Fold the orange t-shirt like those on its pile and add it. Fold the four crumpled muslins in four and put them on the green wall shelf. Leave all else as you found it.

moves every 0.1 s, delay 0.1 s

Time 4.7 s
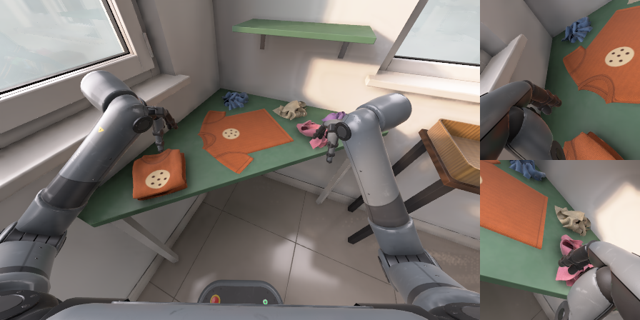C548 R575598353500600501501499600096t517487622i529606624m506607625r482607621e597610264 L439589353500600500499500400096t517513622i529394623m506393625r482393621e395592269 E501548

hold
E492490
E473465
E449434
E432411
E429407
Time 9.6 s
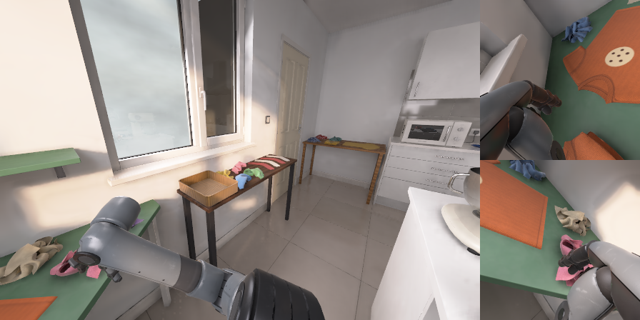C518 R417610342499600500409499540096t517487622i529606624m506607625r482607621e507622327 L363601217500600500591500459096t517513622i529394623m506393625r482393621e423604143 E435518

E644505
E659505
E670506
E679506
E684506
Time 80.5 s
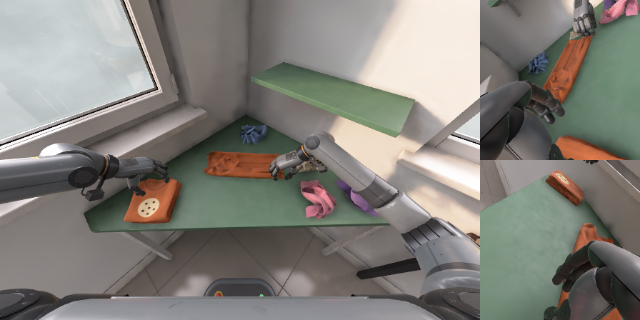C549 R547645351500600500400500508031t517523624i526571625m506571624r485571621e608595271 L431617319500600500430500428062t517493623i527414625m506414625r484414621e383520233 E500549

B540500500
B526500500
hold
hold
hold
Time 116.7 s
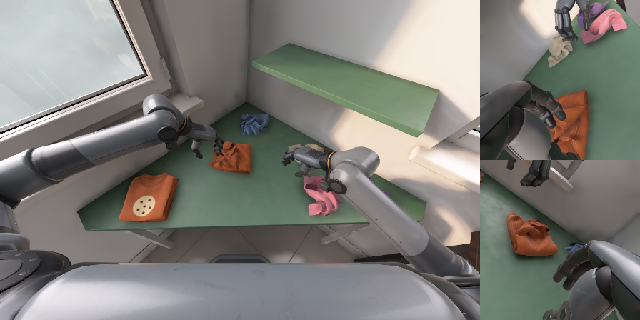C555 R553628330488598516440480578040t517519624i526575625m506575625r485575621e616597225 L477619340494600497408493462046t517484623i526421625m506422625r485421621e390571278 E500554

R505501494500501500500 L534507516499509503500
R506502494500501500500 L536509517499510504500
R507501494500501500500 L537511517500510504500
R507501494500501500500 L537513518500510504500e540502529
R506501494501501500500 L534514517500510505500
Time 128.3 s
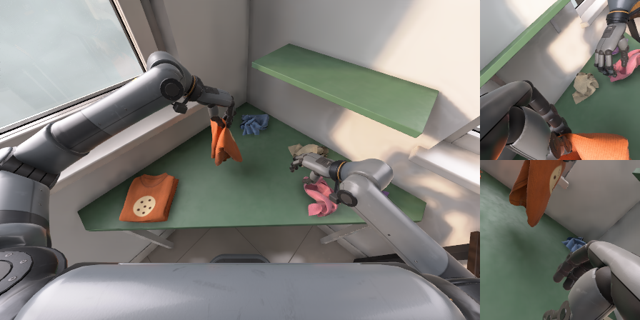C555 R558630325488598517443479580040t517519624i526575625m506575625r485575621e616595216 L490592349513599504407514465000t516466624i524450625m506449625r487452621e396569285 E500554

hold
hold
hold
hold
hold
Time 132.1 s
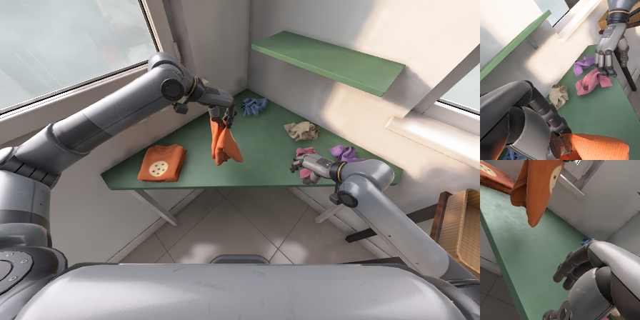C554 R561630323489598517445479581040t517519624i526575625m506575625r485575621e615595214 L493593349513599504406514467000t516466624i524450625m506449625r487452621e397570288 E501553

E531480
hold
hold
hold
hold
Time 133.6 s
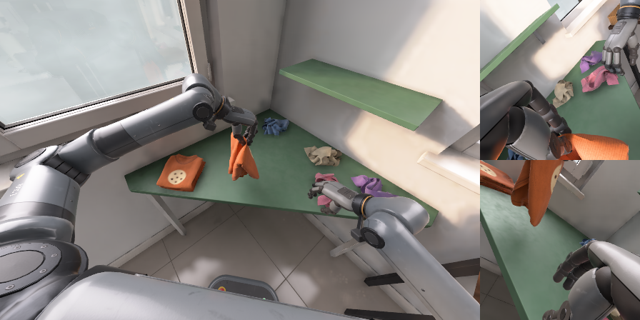C549 R572632314491598518456479587040t517519624i526575625m506575625r485575621e612597199 L507594350514599504406514468000t516466624i524450625m506449625r487452621e403571297 E509549

L496498503500487500500
L496497503500487499500
L496498503501486499500
L495498503501486500500
L495498503500487500500
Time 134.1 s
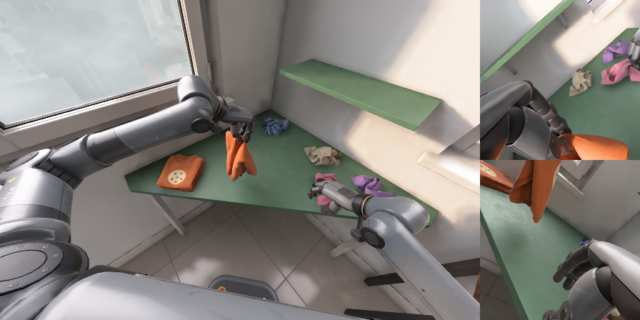C549 R572632314491598518456479587040t517519624i526575625m506575625r485575621e612597199 L505593351513599508417515446000t516466624i524450625m506449625r487452621e401572295 E509549

L496497503500487500500
L496497503501487500500
L496498503501487500500
L496498503500487500500
L496498503500487500500
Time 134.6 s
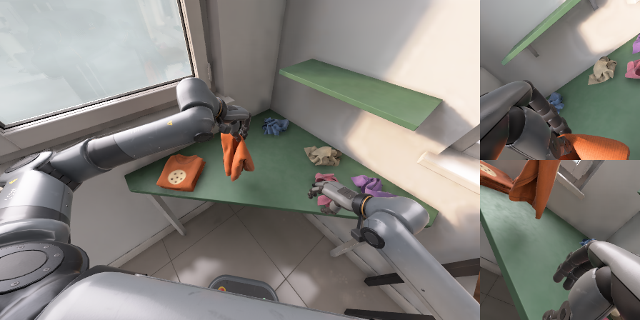C549 R572632314491598518456479587040t517519624i526575625m506575625r485575621e612597199 L502591353511599511433516427000t516466624i524450625m506449625r487452621e401573295 E509549

L496498503501487500500
L496498503501487500500
L496497503501487500500
L496497503501487500500
L497498503500487500500
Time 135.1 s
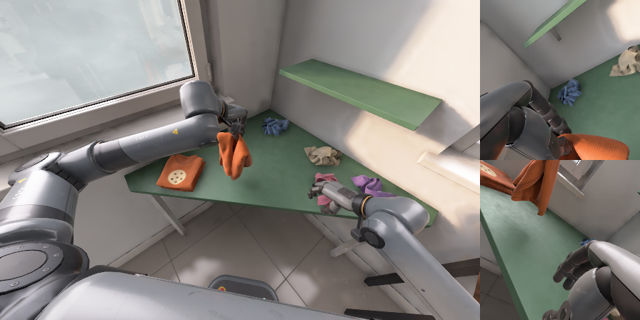C549 R572632314491598518456479587040t517519624i526575625m506575625r485575621e612597199 L500590355508599515453517413000t516466624i524450625m506449625r487452621e403574297 E509549

L497498503500487500500
L496498503501488500500
L497498502501489500500
L498499501500492501500
L498499501500495501500e502496503
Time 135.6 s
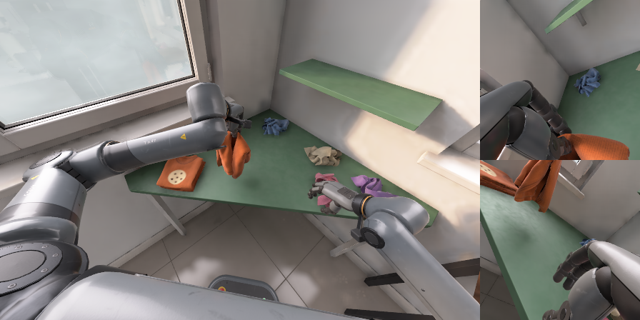C549 R572632314491598518456479587040t517519624i526575625m506575625r485575621e612597199 L498589357505598517474518405000t516465624i524450625m506449625r487452621e407575300 E509549

hold
L499500500500499500500
L500500500
hold
hold
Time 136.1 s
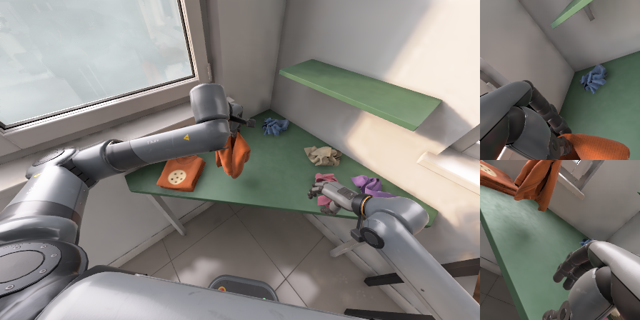C549 R572632314491598518456479587040t517519624i526575625m506575625r485575621e612597199 L498590357504598517477517404000t515465624i524450625m506449625r487452621e407574300 E509549

hold
hold
hold
R496498501502499501500
R492495503504498502500
R487493505506497503500
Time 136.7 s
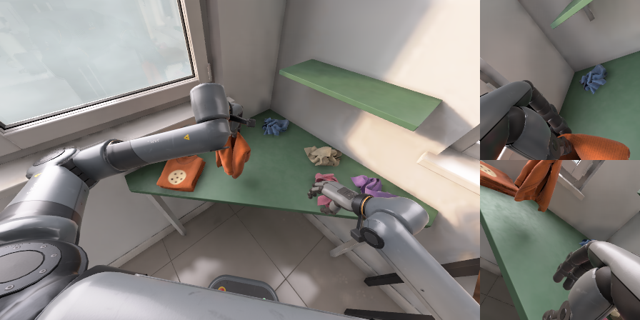C549 R571632315490597520455477586040t517519624i526575625m506575625r485575621e612597199 L498590357504598517477517404000t515465624i524450625m506449625r487452621e407574300 E509549

R483490507508497504500
R479488508509496506500
R477488509510495506500
R477487509511495507500
R477487509511495507500
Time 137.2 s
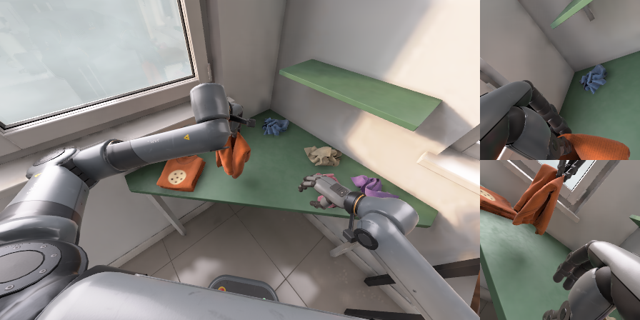C549 R560626319479592534452460578040t517519624i526575625m506575625r485575621e609601200 L498590357504598517477517404000t515465624i524450625m506449625r487452621e407574300 E509549

R479488509510495506500
R481490508508496506500
R486493506506497505500
R490495504504497503500
R495497502502499502500
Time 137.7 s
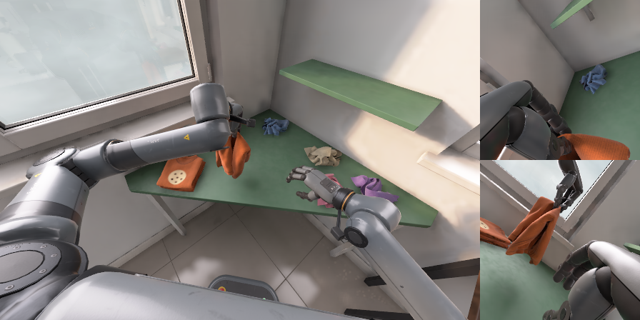C549 R550620324467583545451444567040t517519624i526575625m506575625r485575621e608604203 L498590357504598517477517404000t515465624i524450625m506449625r487452621e407574300 E509549

R498499500501500501500
hold
hold
L501501495499500500500
L503502490497500501500
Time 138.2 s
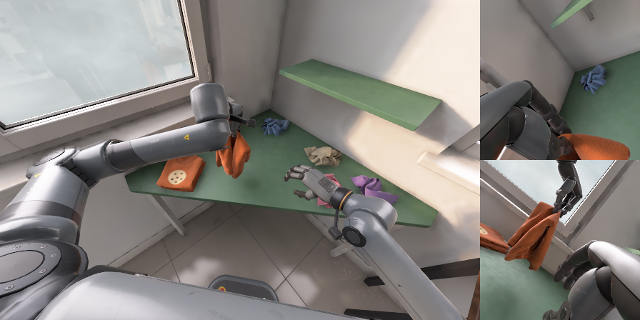C549 R549620324466582546451443566040t517519624i526575625m506575625r485575621e608604203 L498590357504599517477517404000t515465624i524450625m506449625r487452621e407575300 E509549

L505504486496500501500
L507506482495499501500
L508508480494499502500
L509510481493499502500
L510513484493498501500
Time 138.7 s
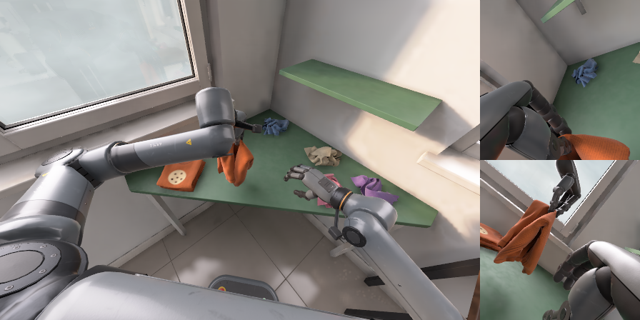C549 R549620324466582546451443566040t517519624i526575625m506575625r485575621e608604203 L501593348502600508478508403000t515466624i524450625m506449625r487452621e411577302 E509549

L509515489494498501500
L510517494495498501500
L511519498496497501500
L510522501496496501500
L508523503497497501500
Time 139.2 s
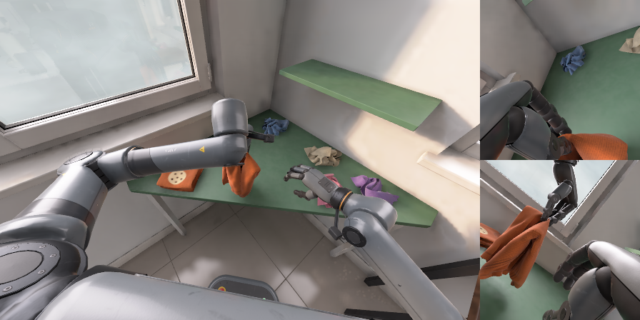C549 R549620324466582546451443566040t517519624i526575625m506575625r485575621e608604203 L507602343500600498482498402000t515466624i524450625m506449625r487452621e417581304 E509549

L505521505497498501500
L503519509497499500500e503502501
L503517514498500500500
L503515519498500500500
L504514522498500500500
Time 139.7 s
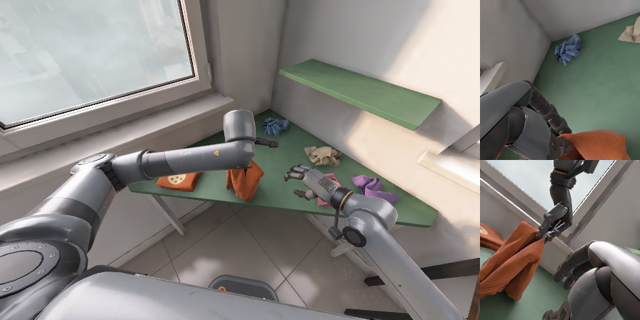C549 R549619324466582546451443566040t517519624i526575625m506575625r485575621e608604203 L509613348499600492485492401000t515466624i524450625m506449625r487452621e420583305 E509549

L503514522498500500500
L503514521
L503514520499500500500
L503514519499500500500
L503514518499500500500
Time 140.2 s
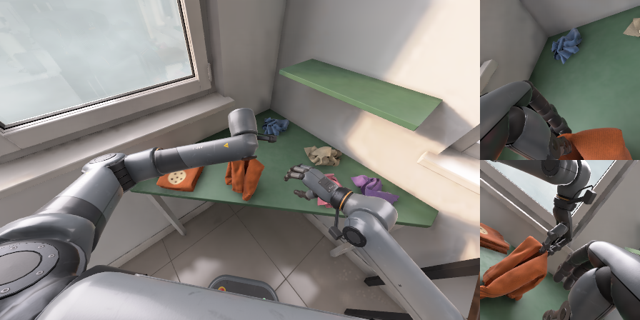C549 R549619324466582546451443566040t517519624i526575625m506575625r485575621e608604203 L511621360498599488485488402000t515466624i524450625m506449625r487452621e425584306 E509549

L503515519499500500500
L503515519499500500500
L502515519
L503515518499500500500
L503515518
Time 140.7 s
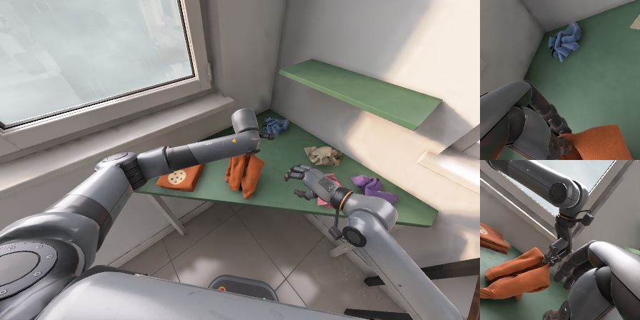C549 R549619324466582546451443566040t517519624i526575625m506575625r485575621e608604203 L512629370498599486485486402000t515466624i524450625m506449625r487452621e431585308 E509549

L503515518499499500500
L503515519e513497504
L503514519499500500500
L503514519
L503515518499500500500
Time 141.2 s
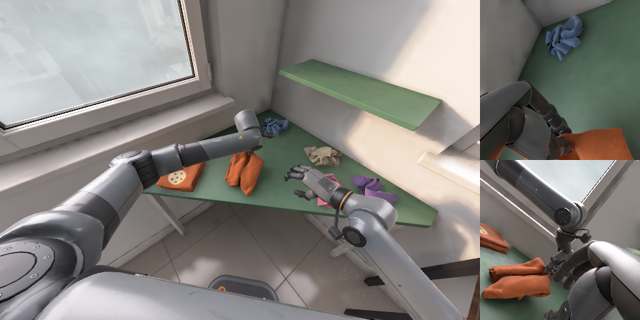C549 R549620324466582546451443566040t517519624i526575625m506575625r485575621e608604203 L514638380498599483485483403000t515466624i524450625m506449625r487452621e439584310 E509549

L503515518
L502515518499500500500
L502515518
L503514519500500500500
L503513517499500501500
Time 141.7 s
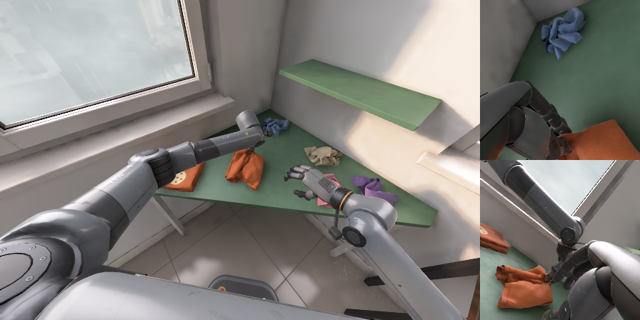C549 R549620324466582546451443566040t517519624i526575625m506575625r485575621e608604203 L515646390498598481485481403000t515466624i524450625m506449625r487452621e451584311 E509549

L502511514
L502509510
L501506507
L500503504
hold
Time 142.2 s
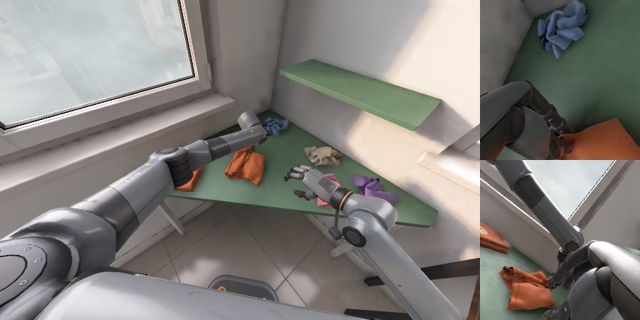C549 R549620324466582546451443566040t517519624i526575625m506575625r485575621e608604203 L516651396497598479485479403000t515466624i524450625m506449625r487452621e460582311 E509549

hold
hold
L500500501t505470487m500510495
Lt504479492i499509496m500503497r499494501
L501500502t502499498i501491500m500489500r499485501
L501501502501500499500t501512499i502479500m500480499r498474502
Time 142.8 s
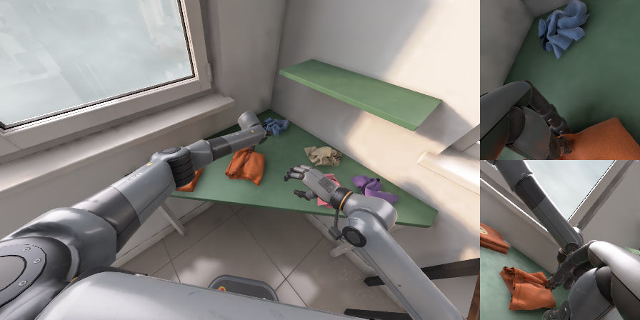C549 R549620324466582546451443566040t517519624i526575625m506575625r485575621e608604203 L516652397497598480486480403001t516464623i524448625m506446625r487447622e461582311 E509549

L501501502t501517500i502480500r499484500
L500501502i502484499m500487499r499493498
L501500502501500500500t500507501i501493500m500494500r500496498
Lt500501500m500498500
L500501501
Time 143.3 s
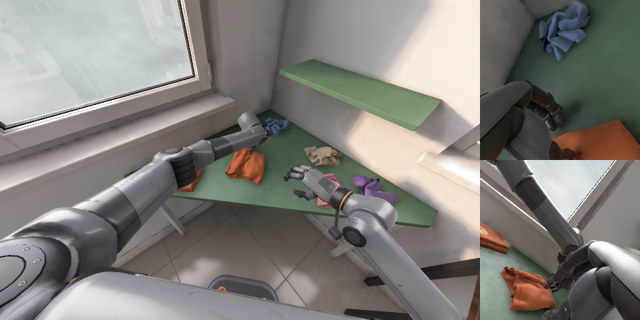C549 R549620324466582546451443566040t517519624i526575625m506575625r485575621e608604203 L517652398497598481485481403037t517481624i526426625m506427624r485428621e462582311 E509549

L500501502501500500500t500499500
L500501502i500501500
L500501502
hold
hold
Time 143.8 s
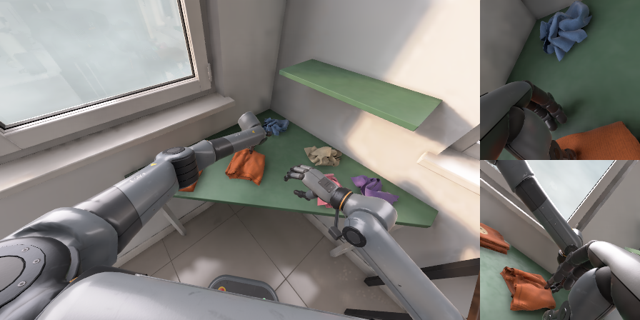C549 R549620324466582546451443566040t517519624i526575625m506575625r485575621e608604203 L517653399498598482485482403036t517480624i526427625m506427624r485427621e464582311 E509549

hold
L499494501502499500500t500503500i500497500m500497500r500497500
L499487502503499499500t500505500i501495500m500495500r500495500
L498480502504500499500m500495500
L496476501505500499500
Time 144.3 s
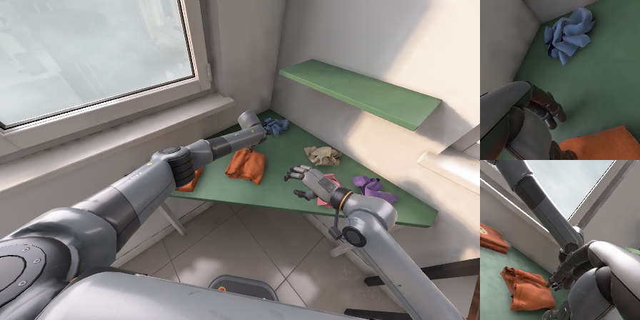C549 R549620324466582546451443566040t517519624i526575625m506575625r485575621e608604203 L516648400498599486486486402044t517483624i526423625m506423624r485423621e458582311 E509549

L492474498505501499500
L488475495505503499500e466497504
L482477490504505499500
L476479485504508499500
L471481480503510499500
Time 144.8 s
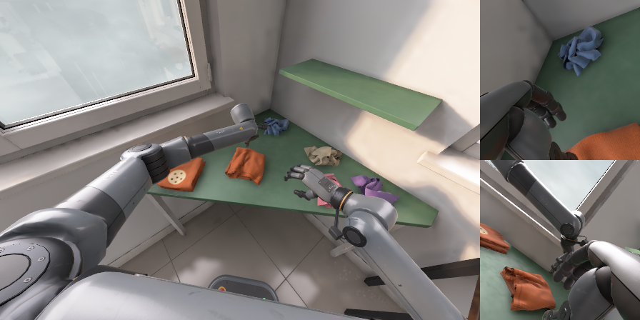C549 R549619324466582546451443566040t517519624i526575625m506575625r485575621e608604203 L508634396499600496479496402046t517484624i526422625m506421624r485422621e438581311 E509549

L469483477503512499500
L469486476502512499500
L470489477500511499500
L471490478499510500500
L472492478499510500500e465487484
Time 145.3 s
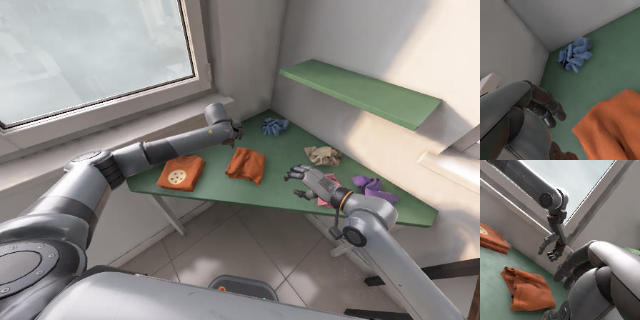C549 R549619324466582546451443566040t517519624i526575625m506575625r485575621e608604203 L493626384500600501459501409046t517484624i526422625m506421624r485422621e414579303 E509549

L473493478499509500500
L473493477499509500500
L473494476499509500500
L473496476499508500500
L476497478499507500500
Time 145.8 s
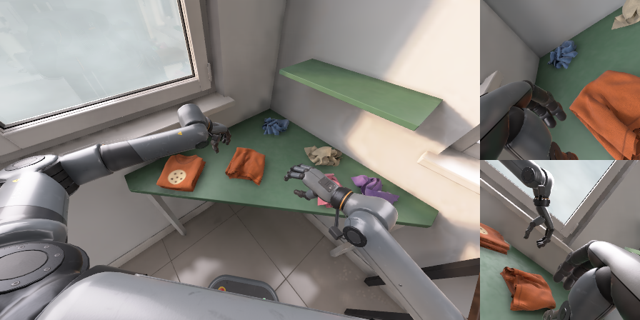C549 R549619324466582546451443566040t517519624i526575625m506575625r485575621e608604203 L478622371500600501445501417046t517484624i526422625m506421624r485422621e397571291 E509549

L479498480499506500500
L484499485499505499500
L489500489499504500500
L495500494
hold
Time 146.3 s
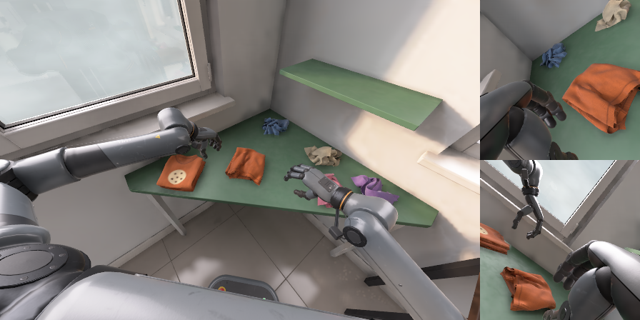C549 R549619324466582546451443566040t517519624i526575625m506575625r485575621e608604203 L471622363500600501438500421046t517484624i526422625m506421624r485422621e390566284 E509549

hold
L500500501
hold
hold
R498501503499498499500t500501500i500499500m500499500r500499500
R495502508498496498500
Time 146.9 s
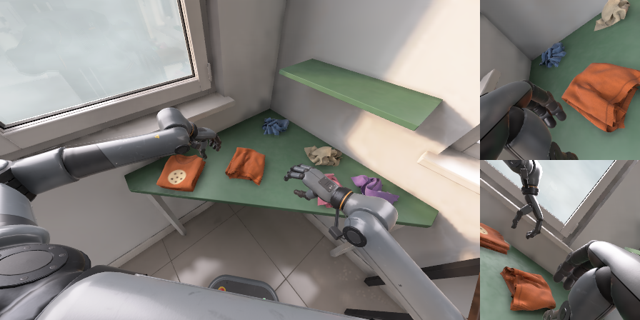C549 R549619324466582546451443566040t517519624i526575625m506575625r485575621e609604204 L471622363500600500438500421046t517484624i526422625m506421624r485422621e390566284 E509549

R491503512496493497500
R488504516494492495500
R485505519493490494500
R483506521493489494500
R483507521494489493500
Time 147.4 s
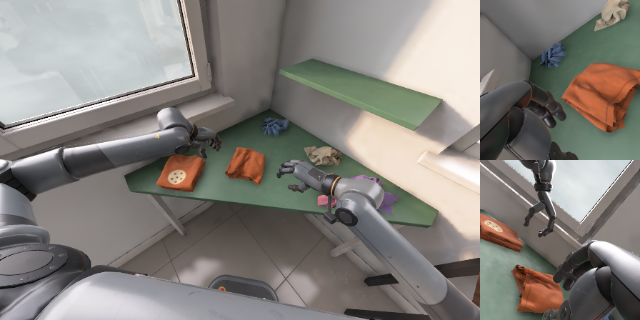C549 R542622332467589533437454562038t517520624i526574625m506574625r485574621e614603226 L471622363500600500438500421046t517484624i526422625m506421624r485422621e390566284 E509549

R483508520494490493500
R483508519494490493500
R483508519495490493500
R483509519496491493500
R483510519496492493500
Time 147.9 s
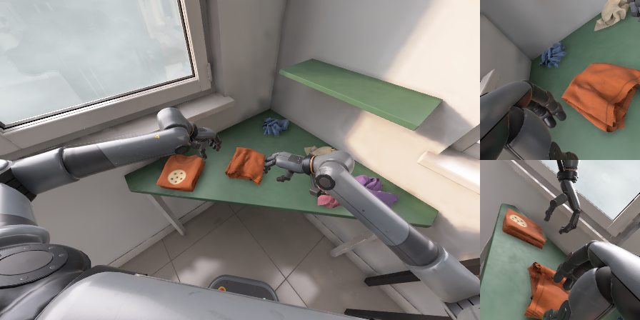C549 R533626342475595517421470553038t517520624i526574625m506574625r485574621e611601249 L471622363500600500438500421046t517484624i526422625m506421624r485422621e390566284 E509549

R483510518496492493500
R482510518496492493500
R482511518496493493500
R481512518496493493500
R480513518497493492500
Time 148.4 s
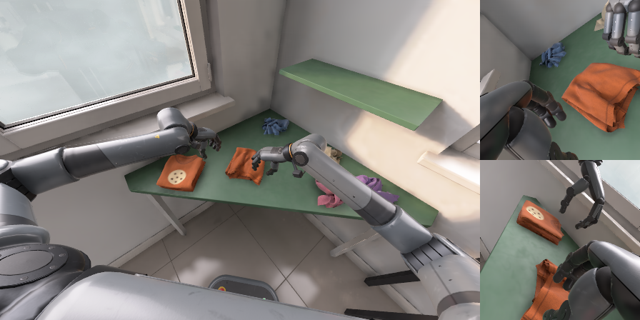C549 R523633352486599506411485543038t517520624i526574625m506574625r485574621e601598269 L471622363500600500438500421046t517484624i526422625m506421624r485422621e390566284 E509549

R479514519497493492500
R480515517498494493500
R483516514498495494500
R490518509499497496500
R495520504
